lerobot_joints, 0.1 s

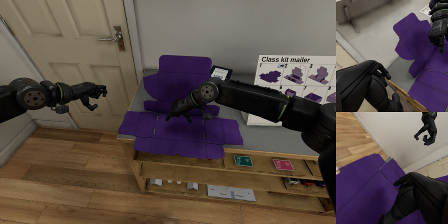R joints 83 28 -93 88 99 -49 -39, 530 9 69, 14 0 -99, -1 100 0, 60, tips 13 -11 103, 13 89 104, 5 36 62, -8 33 56, -18 32 50. L joints 108 86 -114 116 90 -27 5, 509 299 162, 26 -25 -93, -85 40 -35, 21, tips 13 -16 90, 14 -63 91, 5 -36 63, -8 -33 56, -18 -33 50. Torso joints 678. Base. Head 6 46. Camera 131 10 529, 69 7 -72, 11 -99 0
{"right_j1.pos": 82.8, "right_j2.pos": 27.9, "right_j3.pos": -92.8, "right_j4.pos": 88.3, "right_j5.pos": 99.4, "right_j6.pos": -48.5, "right_j7.pos": -38.8, "right_grip.pos": 75, "right_thumb_x.pos": 12.7, "right_thumb_y.pos": -10.5, "right_thumb_z.pos": 103.3, "right_index_x.pos": 13.1, "right_index_y.pos": 88.5, "right_index_z.pos": 104.0, "right_middle_x.pos": 4.9, "right_middle_y.pos": 36.3, "right_middle_z.pos": 62.4, "right_ring_x.pos": -8.4, "right_ring_y.pos": 33.4, "right_ring_z.pos": 55.7, "right_little_x.pos": -18.2, "right_little_y.pos": 32.3, "right_little_z.pos": 49.7, "left_j1.pos": 108.1, "left_j2.pos": 85.7, "left_j3.pos": -113.7, "left_j4.pos": 116.5, "left_j5.pos": 90.5, "left_j6.pos": -26.7, "left_j7.pos": 5.4, "left_grip.pos": 26, "left_thumb_x.pos": 13.4, "left_thumb_y.pos": -15.8, "left_thumb_z.pos": 90.4, "left_index_x.pos": 13.6, "left_index_y.pos": -63.1, "left_index_z.pos": 91.3, "left_middle_x.pos": 5.4, "left_middle_y.pos": -36.4, "left_middle_z.pos": 62.6, "left_ring_x.pos": -8.0, "left_ring_y.pos": -33.3, "left_ring_z.pos": 55.9, "left_little_x.pos": -17.8, "left_little_y.pos": -33.1, "left_little_z.pos": 50.2, "t1.pos": 677.6, "forward.pos": 0.0, "left.pos": 0.0, "turn_left.pos": 0.0, "pan.pos": 6.0, "tilt.pos": 46.0}

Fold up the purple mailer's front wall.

{"right_j1.pos": 82.4, "right_j2.pos": 28.0, "right_j3.pos": -92.8, "right_j4.pos": 87.6, "right_j5.pos": 99.5, "right_j6.pos": -48.4, "right_j7.pos": -39.3, "right_grip.pos": 75, "right_thumb_x.pos": 13.4, "right_thumb_y.pos": -10.4, "right_thumb_z.pos": 103.5, "right_index_x.pos": 13.1, "right_index_y.pos": 88.7, "right_index_z.pos": 104.1, "right_middle_x.pos": 4.9, "right_middle_y.pos": 36.3, "right_middle_z.pos": 62.3, "right_ring_x.pos": -8.4, "right_ring_y.pos": 33.4, "right_ring_z.pos": 55.8, "right_little_x.pos": -18.1, "right_little_y.pos": 32.3, "right_little_z.pos": 49.6, "left_j1.pos": 107.5, "left_j2.pos": 85.3, "left_j3.pos": -114.1, "left_j4.pos": 116.8, "left_j5.pos": 90.8, "left_j6.pos": -25.4, "left_j7.pos": 4.3, "left_grip.pos": 27, "left_thumb_x.pos": 13.3, "left_thumb_y.pos": -15.8, "left_thumb_z.pos": 90.3, "left_index_x.pos": 13.6, "left_index_y.pos": -63.2, "left_index_z.pos": 91.3, "left_middle_x.pos": 5.3, "left_middle_y.pos": -36.0, "left_middle_z.pos": 63.3, "left_ring_x.pos": -8.0, "left_ring_y.pos": -33.3, "left_ring_z.pos": 55.9, "left_little_x.pos": -18.0, "left_little_y.pos": -32.4, "left_little_z.pos": 50.8, "t1.pos": 677.5, "forward.pos": 0.0, "left.pos": 0.0, "turn_left.pos": 0.0, "pan.pos": 6.0, "tilt.pos": 46.0}
